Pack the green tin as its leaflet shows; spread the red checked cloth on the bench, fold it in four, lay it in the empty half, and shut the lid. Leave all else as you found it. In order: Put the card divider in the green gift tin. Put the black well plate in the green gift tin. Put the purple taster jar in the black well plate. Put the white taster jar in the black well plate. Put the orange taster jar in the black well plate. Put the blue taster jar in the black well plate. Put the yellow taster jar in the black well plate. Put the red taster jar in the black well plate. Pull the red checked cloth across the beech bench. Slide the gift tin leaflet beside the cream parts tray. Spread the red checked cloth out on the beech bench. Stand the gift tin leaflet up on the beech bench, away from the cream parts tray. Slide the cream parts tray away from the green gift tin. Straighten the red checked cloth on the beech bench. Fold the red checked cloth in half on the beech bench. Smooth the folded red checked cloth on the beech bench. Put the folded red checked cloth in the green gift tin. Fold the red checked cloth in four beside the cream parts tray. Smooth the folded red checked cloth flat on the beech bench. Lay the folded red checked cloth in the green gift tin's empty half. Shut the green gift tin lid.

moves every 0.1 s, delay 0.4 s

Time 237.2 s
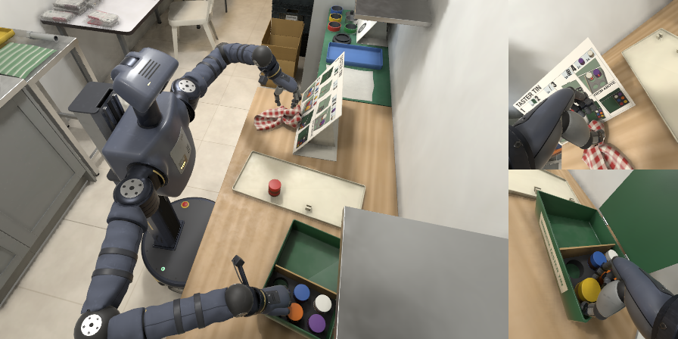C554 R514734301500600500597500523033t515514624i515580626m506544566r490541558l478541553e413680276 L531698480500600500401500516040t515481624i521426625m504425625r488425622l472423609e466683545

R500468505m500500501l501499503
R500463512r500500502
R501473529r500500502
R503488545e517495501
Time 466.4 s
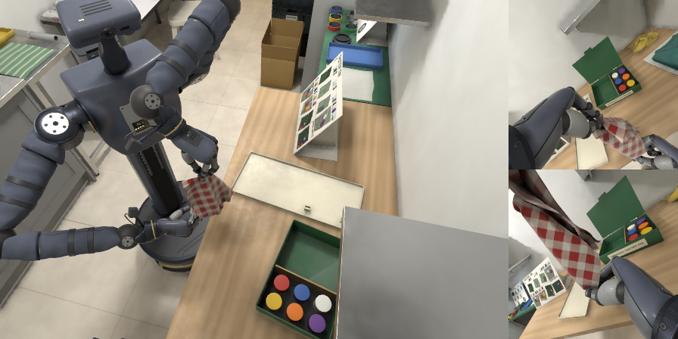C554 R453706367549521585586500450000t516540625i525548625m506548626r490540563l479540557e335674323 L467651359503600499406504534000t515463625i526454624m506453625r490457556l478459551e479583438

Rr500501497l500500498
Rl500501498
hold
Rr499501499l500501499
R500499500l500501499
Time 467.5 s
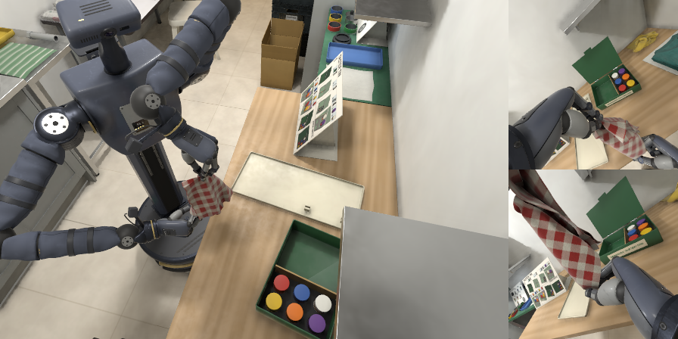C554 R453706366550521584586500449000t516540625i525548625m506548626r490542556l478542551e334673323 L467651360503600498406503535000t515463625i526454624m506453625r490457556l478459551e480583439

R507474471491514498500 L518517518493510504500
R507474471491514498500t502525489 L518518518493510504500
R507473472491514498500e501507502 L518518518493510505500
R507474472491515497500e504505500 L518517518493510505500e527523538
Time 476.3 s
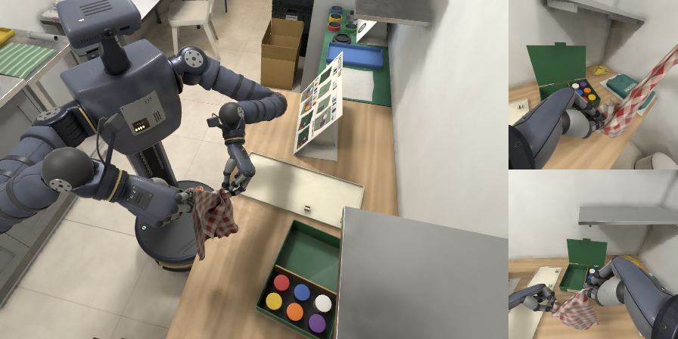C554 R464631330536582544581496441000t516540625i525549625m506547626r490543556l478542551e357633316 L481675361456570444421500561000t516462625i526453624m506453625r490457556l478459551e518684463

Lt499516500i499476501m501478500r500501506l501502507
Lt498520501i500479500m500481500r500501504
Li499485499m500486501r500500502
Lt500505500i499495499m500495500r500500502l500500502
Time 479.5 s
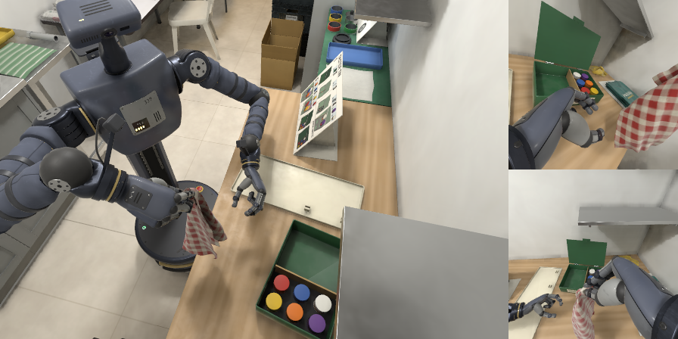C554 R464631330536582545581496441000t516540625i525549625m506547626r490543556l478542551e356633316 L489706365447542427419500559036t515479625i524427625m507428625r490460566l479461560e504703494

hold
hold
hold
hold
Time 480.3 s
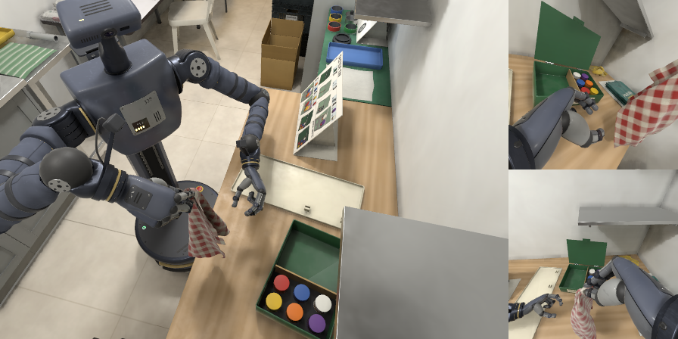C554 R464631330536582545581496441000t516540625i525549625m506547626r490543556l478542551e356633316 L489706365447542427419500559036t515479625i524427625m507428625r490460566l479461560e504703494

hold
hold
hold
hold
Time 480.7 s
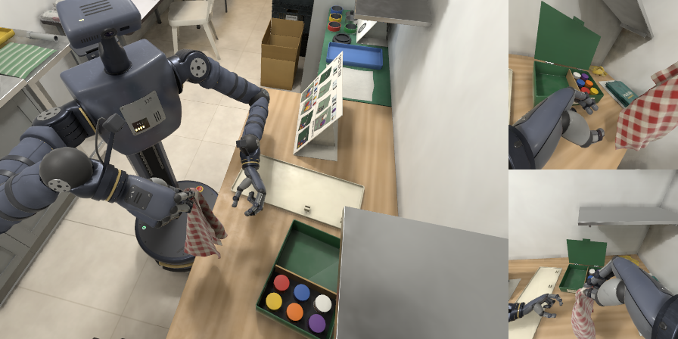C554 R464631330536582545581496441000t516540625i525549625m506547626r490543556l478542551e356633316 L489706365447542427419500559036t515479625i524427625m507428625r490460566l479461560e504703494

hold
hold
hold
hold
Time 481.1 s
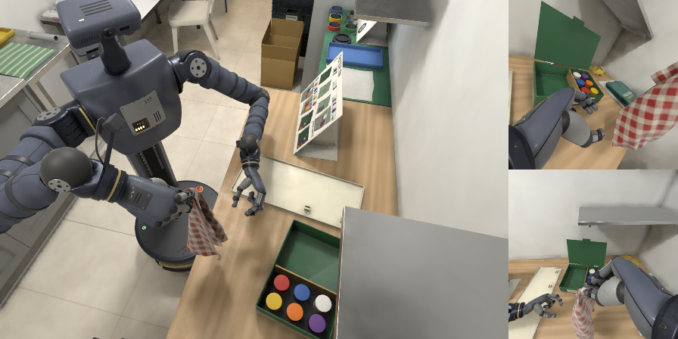C554 R464631330536582545581496441000t516540625i525549625m506547626r490543556l478542551e356633316 L489706365447542427419500559036t515479625i524427625m507428625r490460566l479461560e504703494

hold
hold
hold
hold
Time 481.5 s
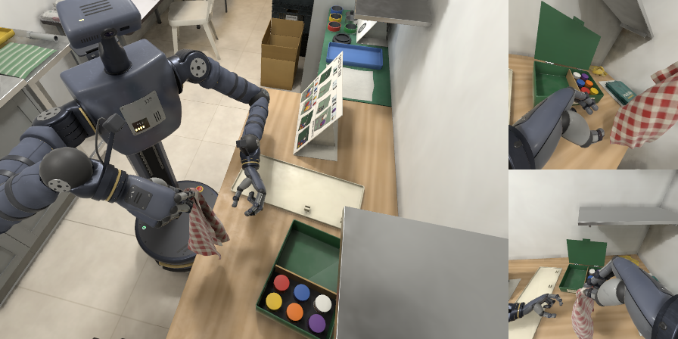C554 R464631330536582545581496441000t516540625i525549625m506547626r490543556l478542551e356633316 L489706365447542427419500559036t515479625i524427625m507428625r490460566l479461560e504703494

hold
hold
hold
hold
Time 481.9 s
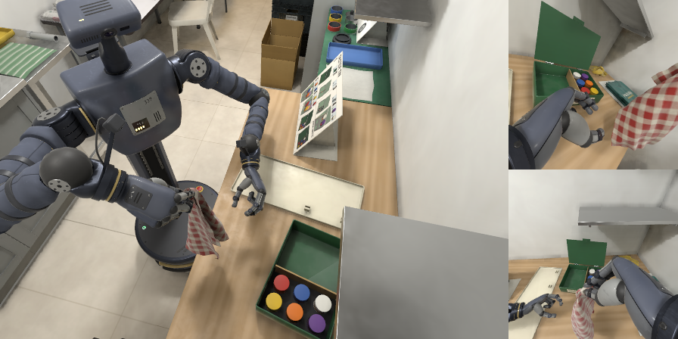C554 R464631330536582545581496441000t516540625i525549625m506547626r490543556l478542551e356633316 L489706365447542427419500559036t515479625i524427625m507428625r490460566l479461560e504703494

hold
hold
hold
hold
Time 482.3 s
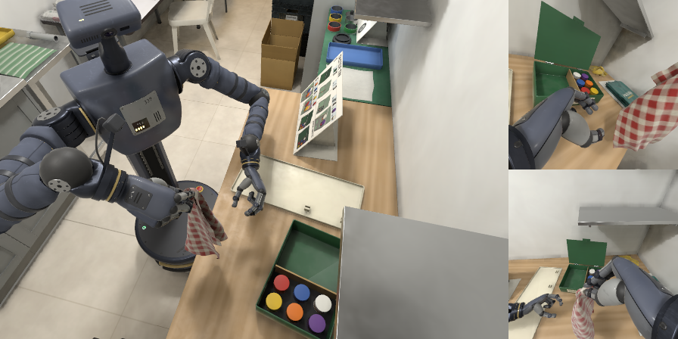C554 R464631330536582545581496441000t516540625i525549625m506547626r490543556l478542551e356633316 L489706365447542427419500559036t515479625i524427625m507428625r490460566l479461560e504703494

hold
hold
hold
hold
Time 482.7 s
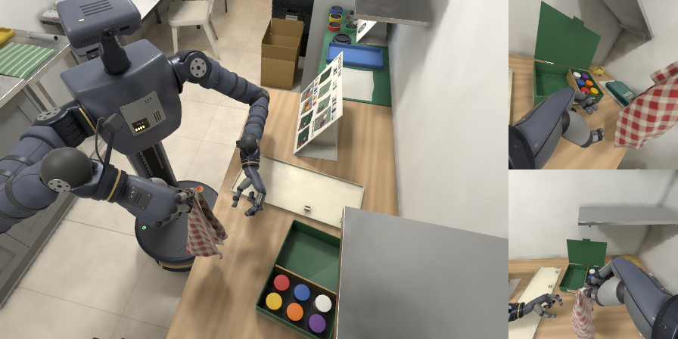C554 R464631330536582545581496441000t516540625i525549625m506547626r490543556l478542551e356633316 L489706365447542427419500559036t515479625i524427625m507428625r490460566l479461560e504703494

hold
hold
hold
hold
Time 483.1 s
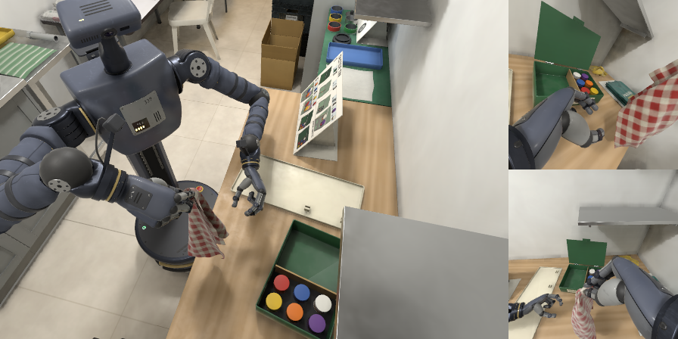C554 R464631330536582545581496441000t516540625i525549625m506547626r490543556l478542551e356633316 L489706365447542427419500559036t515479625i524427625m507428625r490460566l479461560e504703494

hold
R500500500500496500500
R501500500500492500500
R501500499500487500500
R501500499500484500500
R502500499500483500500
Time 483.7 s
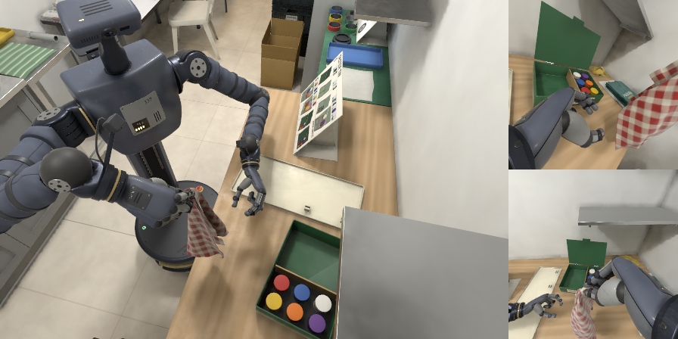C554 R464631330536582545581496442000t516540625i525549625m506547626r490543556l478542551e356633316 L489706365447542427419500559036t515479625i524427625m507428625r490460566l479461560e504703494

R502500499500482500500
R502500500500482500500
R501499500500482500500
R501500500500482500500
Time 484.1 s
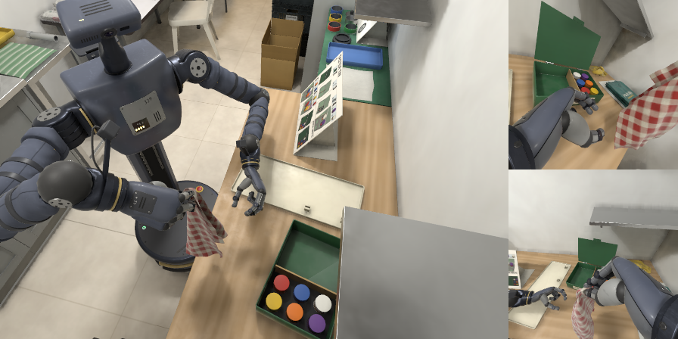C554 R464631330527582551591496459000t516541625i525549625m506548626r490543556l478542551e360635316 L489706365447542427419500559036t515479625i524427625m507428625r490460566l479461560e504703494

R502500500500482500500
R502500500500482500500
R502500500500482500500e523495505
R502500500500482500500
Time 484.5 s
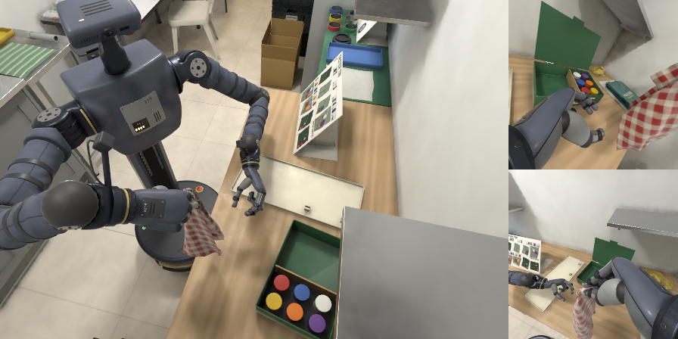C554 R464631330512582556599496484000t516541625i525549625m506548626r490543556l478542551e367637316 L489706365447542427419500559036t515479625i524427625m507428625r490460566l479461560e504703494

R501499501500482500500
R501499501500483500500
R502500501500484501500
R501500500500487501500
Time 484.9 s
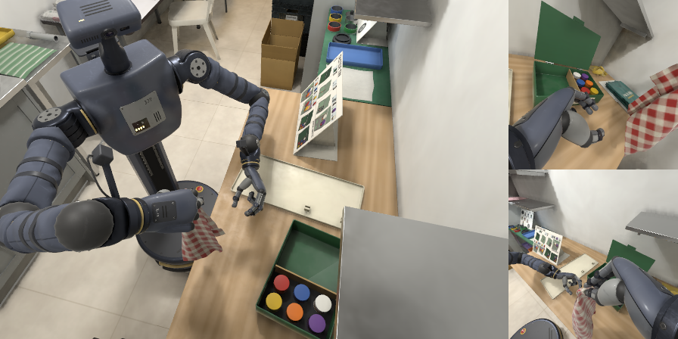C554 R464631330497582557599496511000t516541625i525549625m506548626r490543556l478542551e377637317 L489706365447542427419500559036t515479625i524427625m507428625r490460566l479461560e504703493

R501500501500490500500
hold
hold
hold
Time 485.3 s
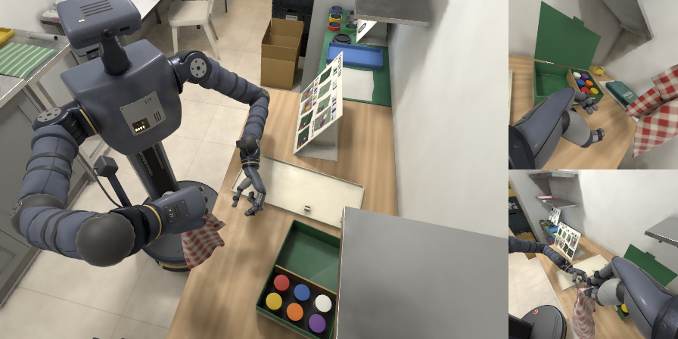C554 R464631330483582555594496535000t515541625i525549625m506548626r490543556l478542551e388634321 L489706365447542427419500559036t515479625i524427625m507428625r490460566l479461560e504703493

hold
hold
hold
hold
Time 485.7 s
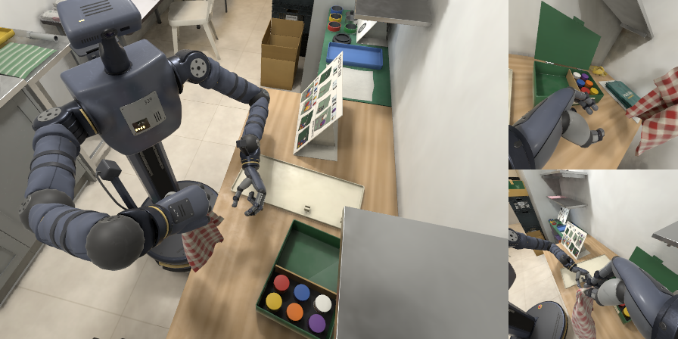C554 R464631330479582554591496541000t515541625i525549625m506548626r490543556l478542551e393633323 L489706365447542427419500559036t515479625i524427625m507428625r490460566l479461560e504703493

hold
hold
hold
hold
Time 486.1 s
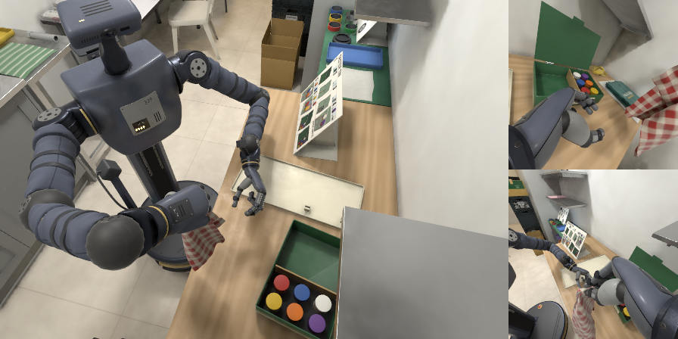C554 R464631330479582554591496541000t515541625i525549625m506548626r490543556l478542551e393633323 L489706365447542427419500559036t515479625i524427625m507428625r490460566l479461560e504703493

hold
hold
hold
hold
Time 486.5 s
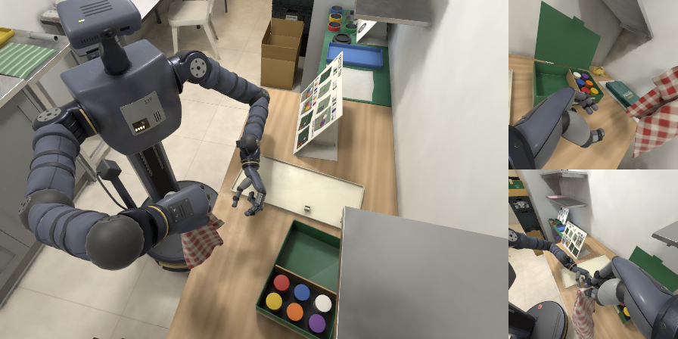C554 R464631330479582554591496541000t515541625i525549625m506548626r490543556l478542551e392633323 L489706365447542427419500559036t515479625i524427625m507428625r490460566l479461560e504703493

hold
hold
hold
hold
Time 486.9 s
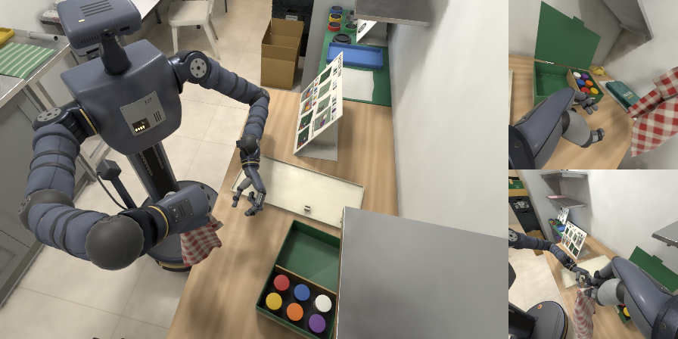C554 R464631330479582554591496541000t515541625i525549625m506548626r490543556l478542551e392633323 L489706365447542427419500559036t515479625i524427625m507428625r490460566l479461560e504703493

hold
hold
hold
hold
